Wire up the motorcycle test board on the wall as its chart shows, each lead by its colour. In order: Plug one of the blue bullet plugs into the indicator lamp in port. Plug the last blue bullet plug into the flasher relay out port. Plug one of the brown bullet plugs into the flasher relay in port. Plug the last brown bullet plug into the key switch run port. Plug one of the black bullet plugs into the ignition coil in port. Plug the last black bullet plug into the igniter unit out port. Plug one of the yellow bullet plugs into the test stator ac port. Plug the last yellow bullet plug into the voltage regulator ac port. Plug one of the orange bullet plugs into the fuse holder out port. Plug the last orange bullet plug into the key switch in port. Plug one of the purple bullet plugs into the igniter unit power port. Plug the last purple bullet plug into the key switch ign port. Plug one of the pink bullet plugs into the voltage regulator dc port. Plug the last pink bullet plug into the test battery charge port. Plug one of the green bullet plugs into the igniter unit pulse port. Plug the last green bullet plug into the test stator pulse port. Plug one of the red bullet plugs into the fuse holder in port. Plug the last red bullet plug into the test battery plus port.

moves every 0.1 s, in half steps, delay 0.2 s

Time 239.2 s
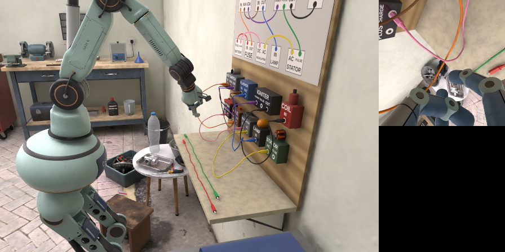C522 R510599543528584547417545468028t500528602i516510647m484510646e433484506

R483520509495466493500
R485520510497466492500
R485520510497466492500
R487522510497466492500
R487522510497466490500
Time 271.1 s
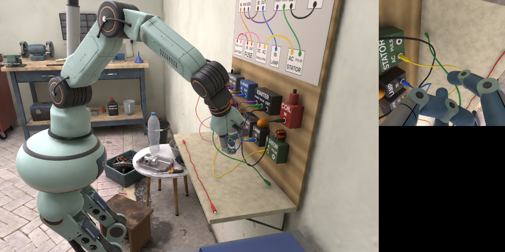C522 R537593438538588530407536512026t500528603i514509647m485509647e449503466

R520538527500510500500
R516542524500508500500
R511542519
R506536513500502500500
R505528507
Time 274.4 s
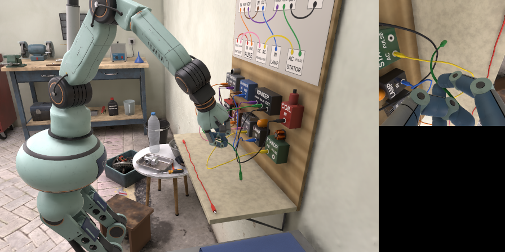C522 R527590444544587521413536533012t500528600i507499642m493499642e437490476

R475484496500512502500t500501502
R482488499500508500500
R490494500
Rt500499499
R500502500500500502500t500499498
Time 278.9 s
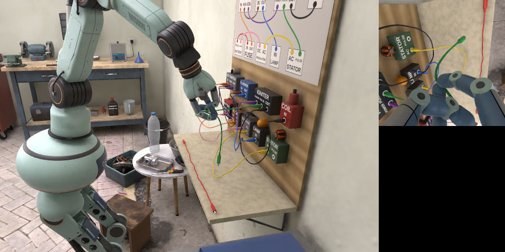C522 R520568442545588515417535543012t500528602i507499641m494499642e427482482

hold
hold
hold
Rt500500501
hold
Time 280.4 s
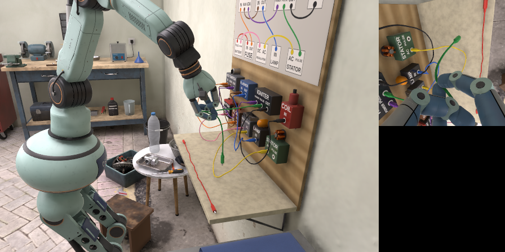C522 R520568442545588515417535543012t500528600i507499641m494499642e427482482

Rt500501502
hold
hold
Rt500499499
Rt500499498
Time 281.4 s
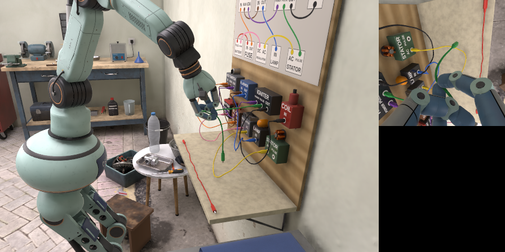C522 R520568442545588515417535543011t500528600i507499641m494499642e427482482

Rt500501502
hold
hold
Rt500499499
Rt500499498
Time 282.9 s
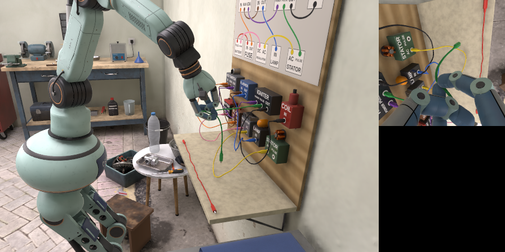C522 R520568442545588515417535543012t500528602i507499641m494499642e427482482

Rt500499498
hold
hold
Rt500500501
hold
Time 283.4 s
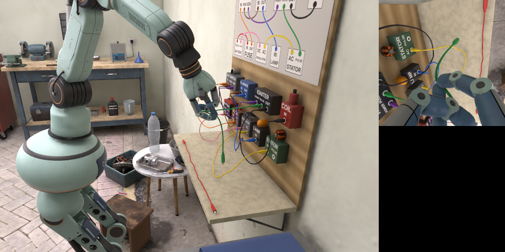C522 R520568442545588515417535543012t500528600i507499641m494499642e427482482

Rt500501502
hold
hold
Rt500500499
Rt500499498
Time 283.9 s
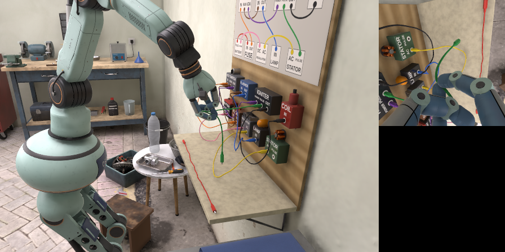C522 R520568442545588515417535543012t500528602i507499641m494499642e427482482

hold
hold
hold
Rt500500501
hold
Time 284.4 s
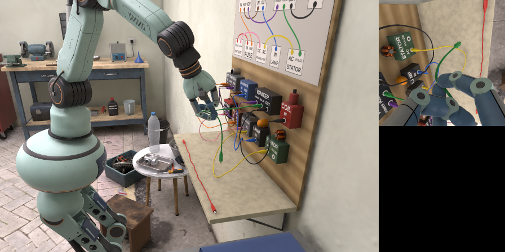C522 R520568442545588515417535543012t500528600i507499641m494499642e427482482

Rt500501502
hold
hold
Rt500500499
Rt500499498
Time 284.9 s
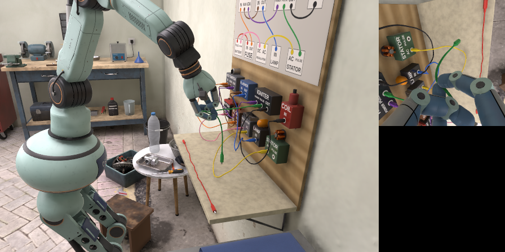C522 R520568442545588515417535543012t500528602i507499641m494499642e427482482

hold
hold
hold
Rt500500501
hold
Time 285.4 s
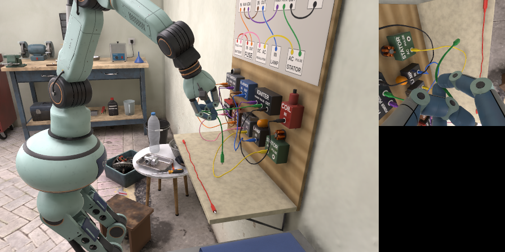C522 R520568442545588515417535543012t500528600i507499641m494499642e427482482

Rt500501502
hold
hold
Rt500500498
hold
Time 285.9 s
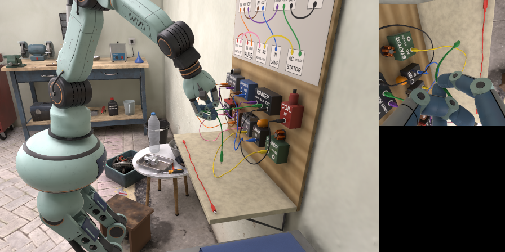C522 R520568442545588515417535543012t500528603i507499641m494499642e427482482

Rt500499498
hold
hold
Rt500500501
hold
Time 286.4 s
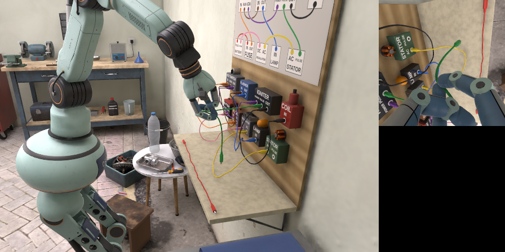C522 R520568442545588515417535543012t500528600i507499641m494499642e427482482

Rt500501502
hold
hold
Rt500499499
Rt500499498
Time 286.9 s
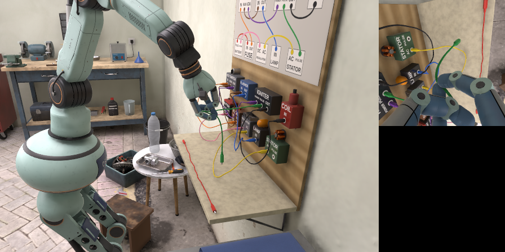C522 R520568442545588515417535543012t500529602i507499641m494499642e427482482

hold
hold
hold
Rt500500501
hold
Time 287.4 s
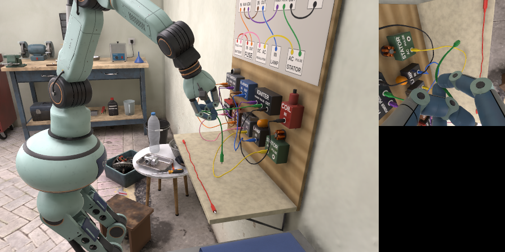C522 R520568442545588515417535543012t500528600i507499641m494499642e427482482

Rt500501502
hold
hold
Rt500500499
Rt500499498
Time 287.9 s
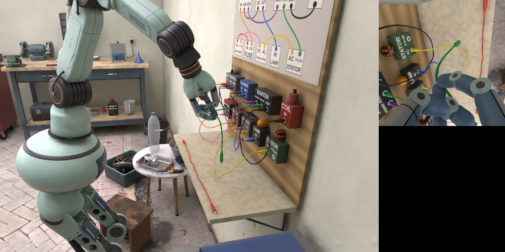C522 R520568442545588515417535543012t500528602i507499641m494499642e427482482

hold
hold
hold
hold
Rt500501501
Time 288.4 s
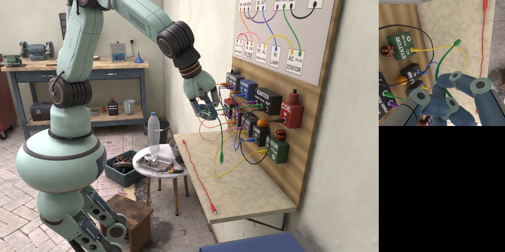C522 R520568442545588515417535543012t500528600i507499641m494499642e427482482

Rt500501502
R504502497500504500500
R511510492500510500500
R520520485500516500500t500499499
R527530480500522500500t500499498
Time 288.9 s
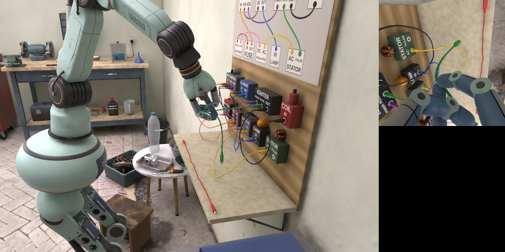C522 R520569441546588514418535545012t500529602i507499641m494499642e427483482

R533536477498528500500
R535538476498530500500
R537540476500532500500
R537544476500532498500
R531548481498526498500t500501501
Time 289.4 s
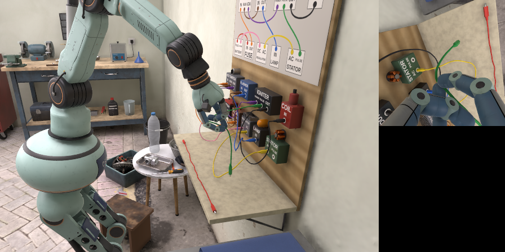C522 R528578435547588503431535563011t500528600i507499641m494499642e435487478

R521552489498518500500t500501502
R512556500500510500500
R498556512
R485552522t500499498
R476546530
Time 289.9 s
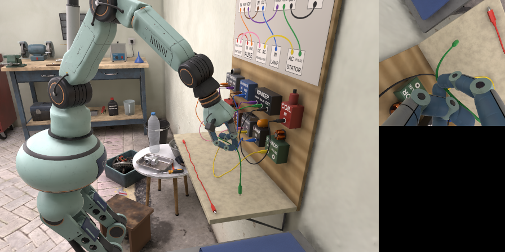C522 R535592432547588495443535574012t500529602i506498641m494499642e442493476

R471542535
R469542535
R469544533
R472546531t500500501m511498494
R474548528
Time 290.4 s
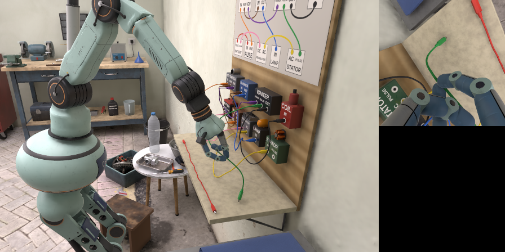C522 R528604440548588494443535574011t500528600i506498641m494499642e442492478

R474550526t500501502
R475548524
R479542521
R483534519t500500498
R488526512t500499498
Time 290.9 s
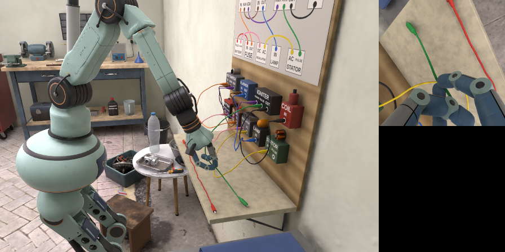C522 R521617448547588494443535574012t500528602i506498641m494499642e445494479

R491518507
R496508503
hold
hold
Rt500501501
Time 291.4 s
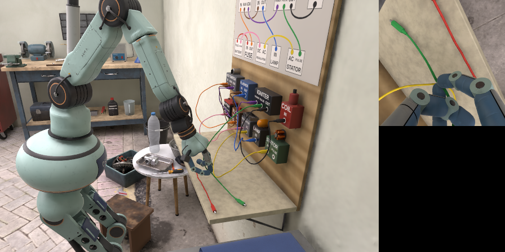C522 R519623450547588495443535574011t500528600i506498641m494499642e447495479

Rt500501502i509510505m491509505
hold
hold
Rt500500498i504504502m496504502
Rt500499498
hold
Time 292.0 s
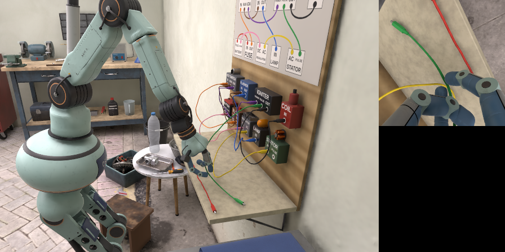C522 R519622450547588495443535574024t500528602i514507646m486507646e447495479

hold
hold
Rt500500501
hold
Rt500501502
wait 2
R510496488498500498500
R522490474495502497500
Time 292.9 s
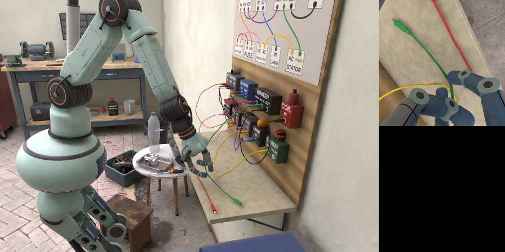C522 R519622450547588495443535574026t500529602i515508646m485508647e447495479

R532488459491504495500
R537490450487508494500
R536496446481510497500
R535500448476510502500
R534504458476510504500
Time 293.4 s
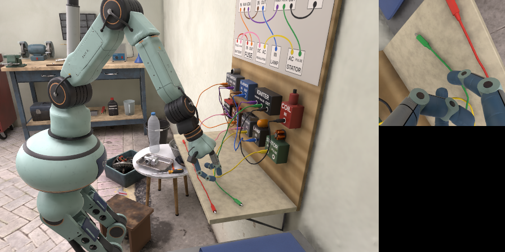C522 R526620439550585484448544573026t500529602i515508646m485508647e449498477

R529508475481508505500
R526512484481508509500
R527514490481508511500
R524518498484506513500
R519516503485504510500
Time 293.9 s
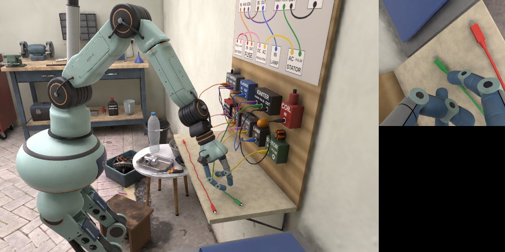C522 R534623431542583464450555567026t500529602i515508646m485508647e456505478

R513512504489504508500
R507506503
hold
hold
hold
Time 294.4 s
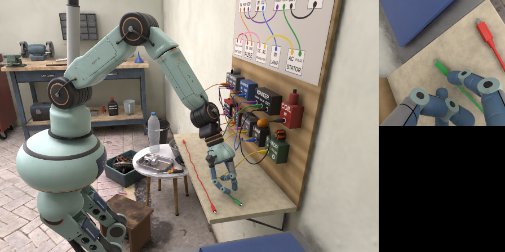C522 R537626432536583457449556565026t500529602i515508646m485508647e460509480

hold
hold
hold
hold
R505508493500506502500
R510518486498512502500
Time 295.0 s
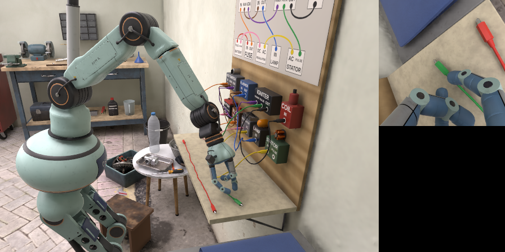C522 R537626432536582457449557565026t500529602i515508646m485508647e460509480

R510526488498512502500
R509528491500510500500
R505526493500506502500
R502520498
R500512500
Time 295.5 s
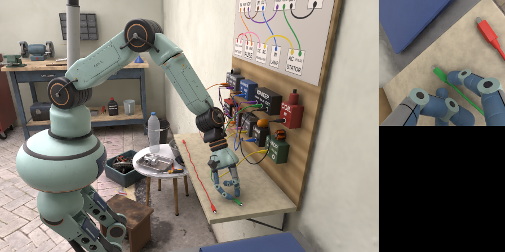C522 R539632429531583453454556569026t500529602i515508646m485508647e465516479

Ri500502501m499503501
Ri501505502m498506502
Ri501508503m497509503
Ri490500500m509500500
Ri485496494m516496493
hold
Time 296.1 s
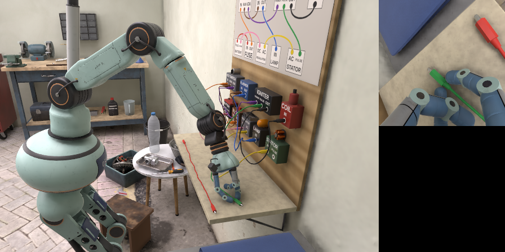C522 R538633429530583453454556569024t500529602i514507646m486507646e465516479

Ri494500497m508499496
Ri495503499m506501498
Rm505502499
Rt500499498i495503499
hold
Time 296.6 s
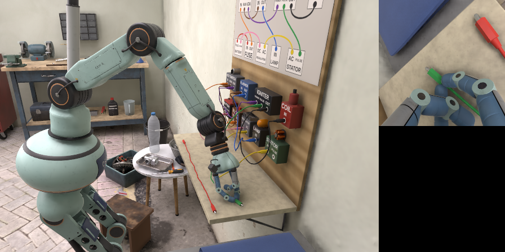C522 R539634429530583453454556569016t500529602i509504644m492504644e465517479

hold
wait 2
R498486500502498498500
R494470503503496495500
R485458506507492491500t500501502m505500498
R474458512510486488500i493499497m508498496
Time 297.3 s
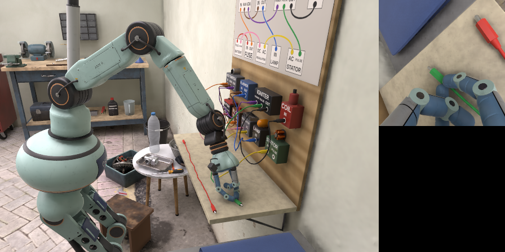C522 R538630429532583454454556569015t500528600i508506645m493506645e463514479

R474460514514480488500i491498496m510497495
R480460513516476487500t500500498i490497495m511497494
R492458513516472485500i489497495
R500458516514468488500
R504456516515466490500
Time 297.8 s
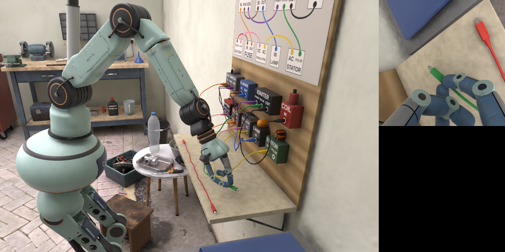C522 R534619433550582472448554566015t500528601i507506645m493505645e452501477

R508454515513464492500
R514452512509464493500
R520454511507462495500
R522456511508462497500
R522460513506462497500
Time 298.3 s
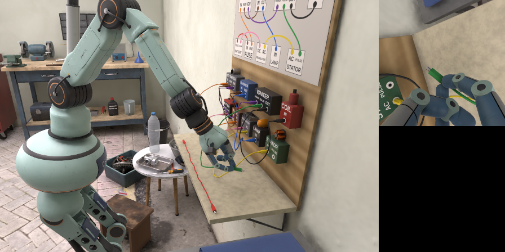C522 R537606438560580499432553551015t500528600i507505645m493505645e446497474

R524466511504462499500
R528474510500462502500
R532482509499462504500
R536488509499462506500
R540502508497464507500
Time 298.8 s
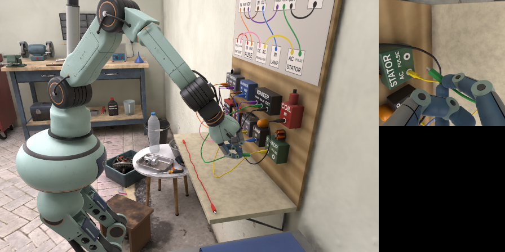C522 R544598441555580521417551524015t500528600i507505645m493505645e449501470

R543512505495466507500
R541520504493472507500
R535524503495478505500
R527522502497484505500
R520516501496490503500
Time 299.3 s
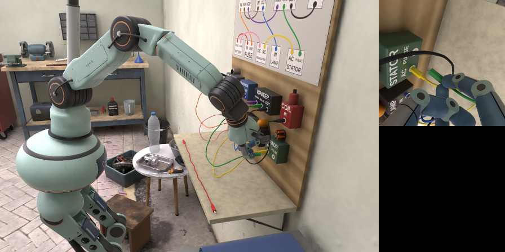C522 R554601443541585532411545496015t500528600i507505645m493505645e459515465

R510510502498494500500
hold
hold
hold
hold
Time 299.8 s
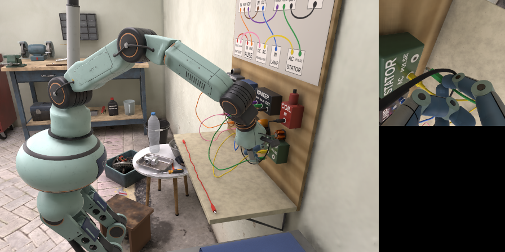C522 R557604443539586533410544491014t500528600i507505645m493505645e462520464

R506496499500504500500
R512494500500506498500
R516496502500506498500
R516498502500506498500
R515500504
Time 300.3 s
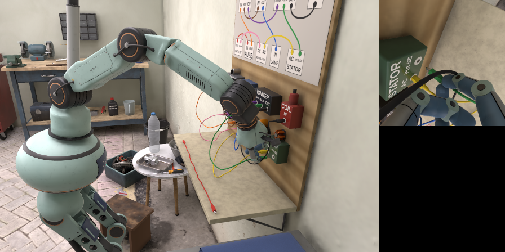C522 R559603443541586531411544494015t500528600i507505645m493505645e462520465

R513500504
R512500502
R512498502
R512498502
R512498502
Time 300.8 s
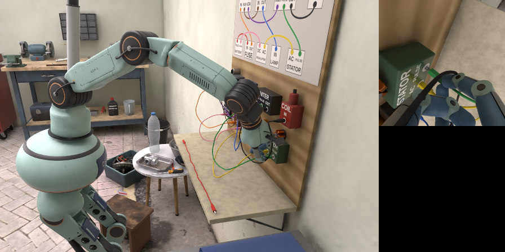C522 R562603444541586531411545496015t500528600i507505645m493505645e464523465

R510498502
Rt500500501i490496494m511495493
Ri490495494m511494493
Rt500500502
hold
R509502503
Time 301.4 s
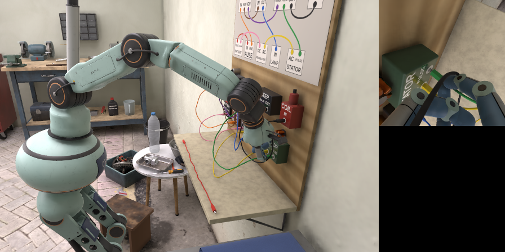C522 R563602444541586530411544495017t500528601i507508646m493508645e465524465

R510502502
R511500504
R511500504
hold
R509502503
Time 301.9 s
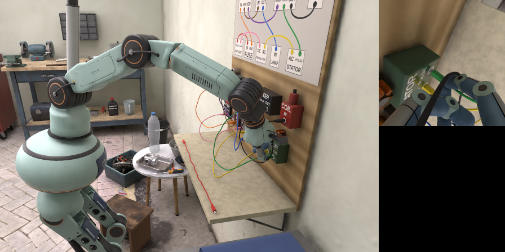C522 R564602444541586530410544495018t500528602i507509646m493509645e465525465

hold
hold
R506502501
R504502501
hold
R504500501
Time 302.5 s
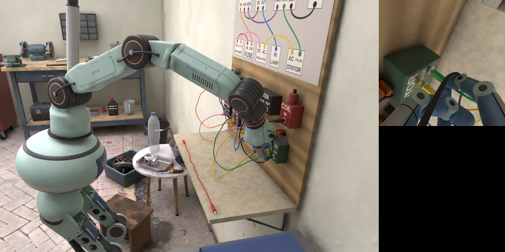C522 R564602444541586530410544495018t500528602i507508646m493509645e465525465

hold
hold
Rt500500498i505503499m495503499
Rt500500499i508504499m492504499
hold
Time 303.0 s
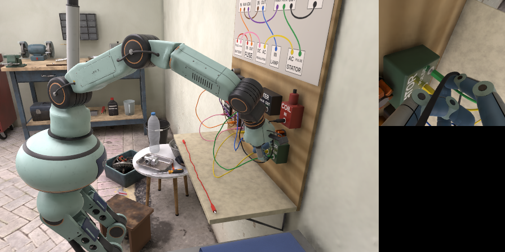C522 R564602444541586530411544495018t500528602i507508645m493509645e465525465

Rt500500501i508504501m492503501
Ri503500502m497499502
Rt500500501i501498502m499497502
Rm501497502
Ri499497501m501497501
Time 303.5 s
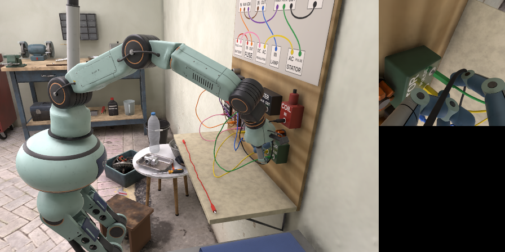C522 R565602444542586530411545496030t500529602i516512646m484511646e465525465

hold
Rm501499500
hold
hold
R496506499
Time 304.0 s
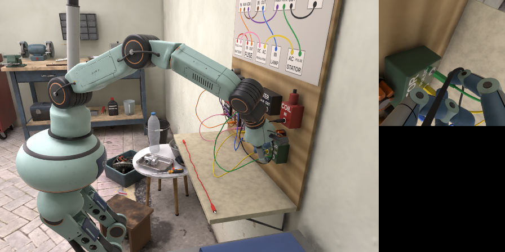C522 R565602444542586530411545496026t500528602i515509647m485509647e465525465

R492510499
R490512500
R491510497
R494506499
hold
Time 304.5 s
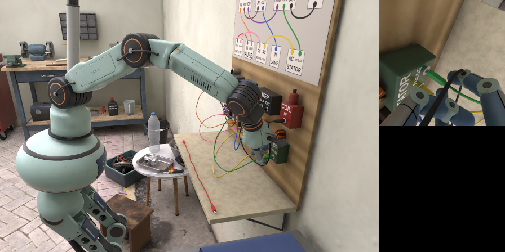C522 R563604444542586530411545496026t500529602i515509647m485509647e464524465

hold
hold
Ri486492493m515491492
Ri484491491m516491491
Ri485491490m515491490
Ri485492489m515492489
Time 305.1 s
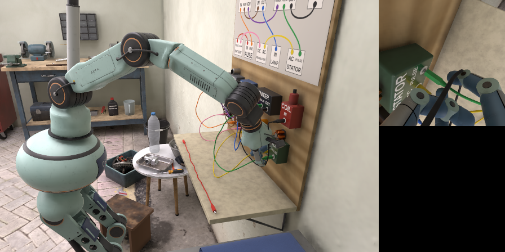C522 R562605444542586530411545496017t500529602i509505645m491505644e464523465

R502500500
Ri485495490m515494490
Rt500500499m515495490
hold
hold
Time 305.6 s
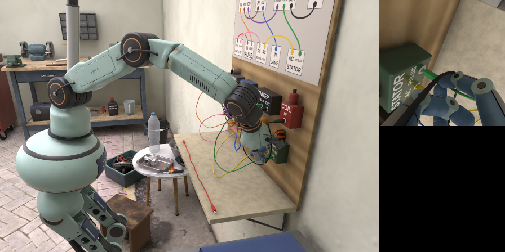C522 R562605444541586531411545495013t500529602i507501642m493502642e464523465

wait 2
R509496503
R513496504
R515496504
R519498505
R521498507
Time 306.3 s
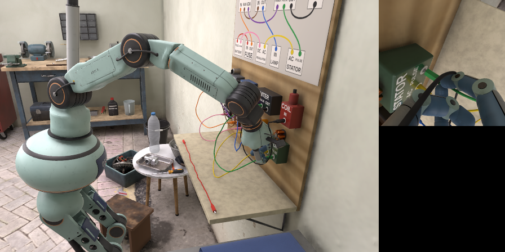C522 R563604444541586531410544495013t500528601i507503643m494504642e465524465

R523498507t500499499
R525498504m514489489
R523500505t500499500m514489489
Rt500500501
R515504504t500501502
